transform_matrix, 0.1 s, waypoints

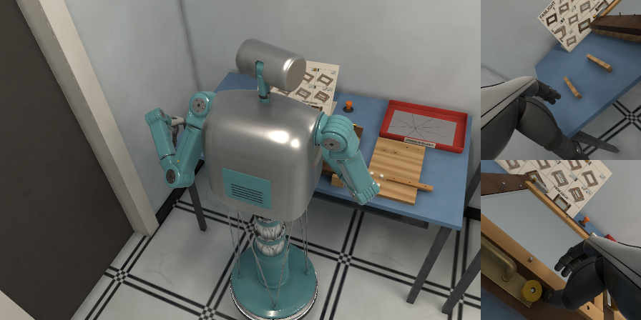R 343 -102 85, 1 5 -100, 100 0 1, 37, tips 15 21 124, 21 72 125, 4 73 125. L 151 490 196, 0 0 -100, -100 0 0, 96, tips 15 12 123, 21 -106 124, 4 -106 125. Base. Camera -910 -423 1401, 60 35 -72, 41 -91 -9
right matrix: 0.004 1.000 0.006 0.343 0.999 -0.004 0.046 -0.102 0.046 0.006 -0.999 0.085; gripper: 0.037; thumb: 0.015 0.021 0.124; index: 0.021 0.072 0.125; middle: 0.004 0.073 0.125
left matrix: 0.000 -1.000 0.000 0.151 -1.000 0.000 0.000 0.490 0.000 0.000 -1.000 0.196; gripper: 0.096; thumb: 0.015 0.012 0.123; index: 0.021 -0.106 0.124; middle: 0.004 -0.106 0.125
base: 0.000 0.000 0.000

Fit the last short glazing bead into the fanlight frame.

right index: 0.021 0.073 0.125
left matrix: 0.000 -1.000 0.000 0.151 -1.000 0.000 0.000 0.490 0.000 0.000 -1.000 0.195
base: 0.000 0.000 -0.001
